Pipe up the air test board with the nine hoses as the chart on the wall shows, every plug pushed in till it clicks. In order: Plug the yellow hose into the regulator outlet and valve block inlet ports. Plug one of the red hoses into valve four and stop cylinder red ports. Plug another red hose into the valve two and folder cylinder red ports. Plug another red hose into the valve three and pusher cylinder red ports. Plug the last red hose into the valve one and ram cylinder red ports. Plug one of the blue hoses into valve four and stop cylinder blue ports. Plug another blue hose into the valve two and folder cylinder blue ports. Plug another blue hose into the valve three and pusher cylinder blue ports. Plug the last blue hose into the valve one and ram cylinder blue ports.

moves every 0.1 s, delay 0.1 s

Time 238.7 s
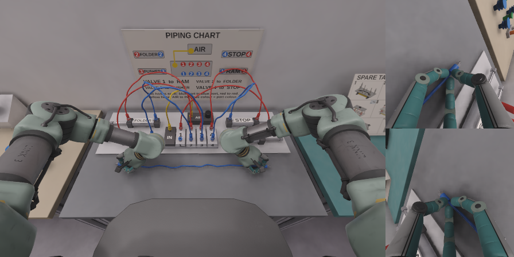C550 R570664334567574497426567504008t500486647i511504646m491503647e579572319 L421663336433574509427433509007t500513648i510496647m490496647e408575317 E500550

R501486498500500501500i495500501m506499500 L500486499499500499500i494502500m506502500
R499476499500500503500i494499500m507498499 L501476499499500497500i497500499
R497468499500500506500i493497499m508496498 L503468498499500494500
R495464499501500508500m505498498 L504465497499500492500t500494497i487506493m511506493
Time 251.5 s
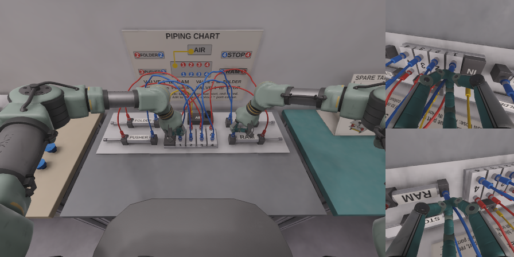C550 R544642368477596516421472555000t500496643i507502648m493501648e601558312 L480641363523596516422528444000t500503642i507498647m494496647e409564321 E500550

R502512497t500511493i471485477m530485477 L497514498
R502506497t500512492i470485476m531485475 L498508498
R502501497i469485475m532484474 L500503498
R502497497t500513492i468484474m533484473 L500499498
R502496497t500512492i469485475m532485474 L500497498t500483488i465518468m533519469
Rt500505497i479490484m521491484 L499497497t500491494i476512480m523513481
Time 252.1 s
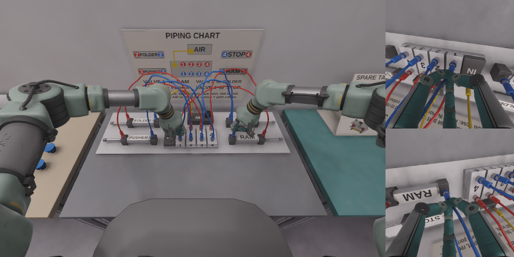C550 R545640366478596515421473555000t500496642i507502648m494501648e602556310 L480641362521596515421526444000t500503642i507498647m494497647e409563320 E500550

Rt500495502i496500494m504501494 Lt500504501i494501494m504503494
Rt500489504i506506498m494506498 Lt500512504i506495499m493496499
Ri506506498m494507498 Lt500513505i507493500m492496500
Ri505506499m494507499 Lt500509504i506492500m494495500
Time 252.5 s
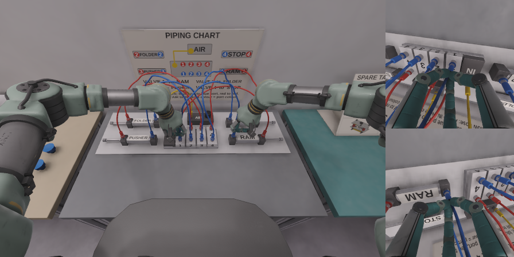C550 R545640366478597514421474555008t500487645i511506646m489504646e602556309 L480641361521597515421526444009t500513645i511496646m489494646e408562319 E500550

Ri503503500m495506500 Li504495501m496497501
Ri501500501m498502501 Li501499500m499499500
Rt500496500i502501501m498501501 Lt500503500i502500500m498499500
R501498497 L498498498i501500500
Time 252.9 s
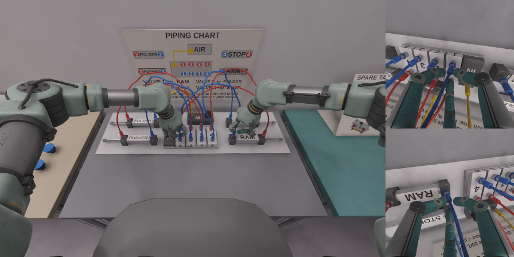C550 R545640366478597514421474555017t500484646i514508647m485509646e602556309 L480641361521597515421526444017t500516647i515491646m485492646e409562319 E500550

R503497496 L496497496t500502500
R506496494 L493496494
R509493492 L490494491
R515488488 L484488488
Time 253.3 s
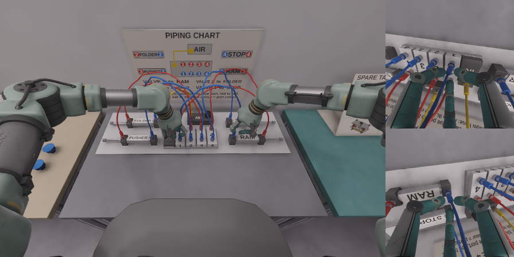C550 R546639364478597514421474555021t500481646i515509647m484509646e604555308 L478640359521597515421526444020t500518647i515491646m484491646e407562318 E500550

R520481481 L480481482
R522474468 L477473471
R521470454 L477470459
R515472441e535480465 L480472449
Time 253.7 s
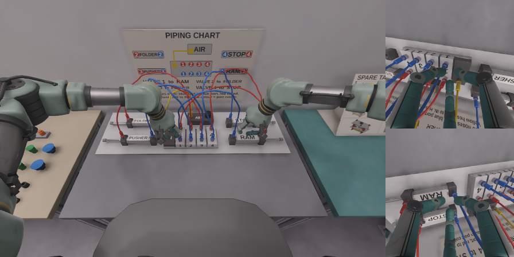C551 R552634358478597515421474555021t500481646i515509647m484509646e610552303 L473634353521597515421526444020t500518647i515491646m484491646e400558316 E500550

R510477436 L478478445
R508481440 L468482449
R508484448 L454484456
R510484458 L443484462
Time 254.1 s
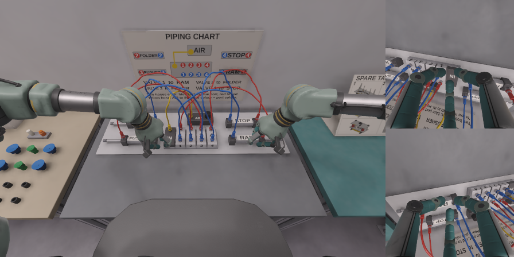C550 R556627339478596515421473555021t500481646i515509647m484509646e621547291 L464627337521597516421526444020t500518647i515491646m484491646e388553310 E500550

R510484463 L438484465
R511485466 L437485466
R511488467 L438488468
R511492472 L442492473
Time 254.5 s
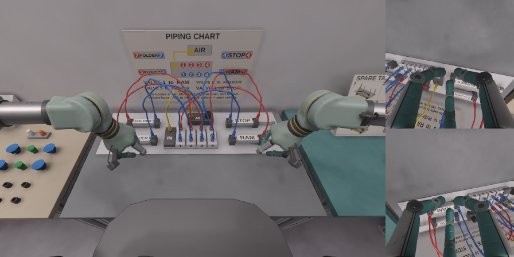C550 R561622325478596515421474555021t500481646i515509647m484509646e630546279 L442622325521597516421526444020t500518647i515491646m484491646e367550287 E500550

R510496479 L448496479
R509498488 L457499487
R507499495 L467499494
L480499498
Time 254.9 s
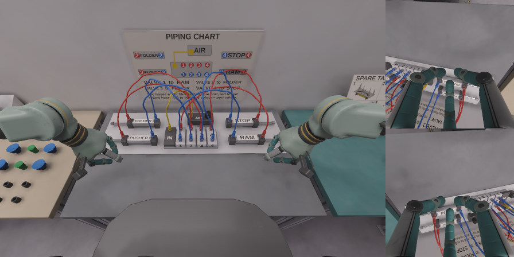C550 R564621320478596515421474555021t500481646i515509647m484509646e633546274 L426621320521597515421526444020t500518647i515491646m484491646e357550271 E500550

hold
hold
R500499498
R500499498
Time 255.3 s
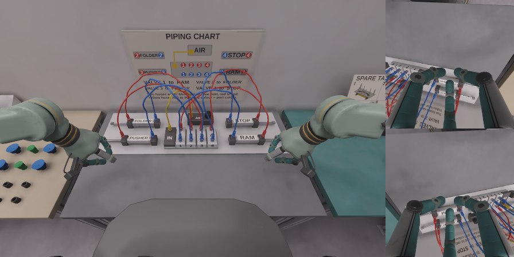C550 R564621320478597514421474555021t500481646i515509647m484509646e633546273 L424621319521597515421526444020t500518647i515491646m484491646e356551269 E500550

hold
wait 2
R501500499
hold
hold
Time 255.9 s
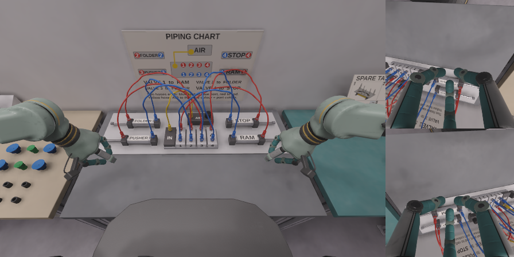C550 R564621320478597514421474555021t500481646i515509647m484509646e633546273 L424621319521597515421526444020t500518647i515491646m484491646e356551269 E500550

hold
hold
hold
hold
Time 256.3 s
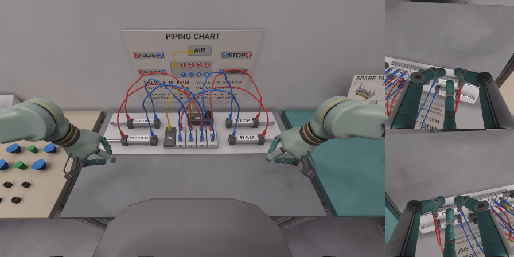C550 R564621320478597514421474555021t500481646i515509647m484509646e633546273 L424621319521597515421526444020t500518647i515491646m484491646e356551269 E500550

hold
hold
hold
hold
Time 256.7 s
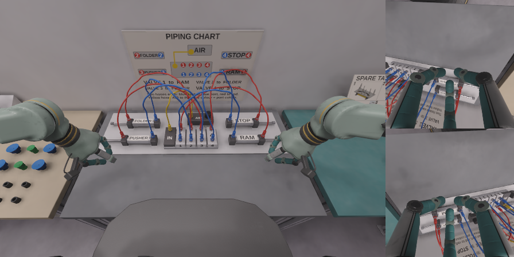C550 R564621320478597514421474555021t500481646i515509647m484509646e633546273 L424621319521597515421526444020t500518647i515491646m484491646e356551269 E500550

done
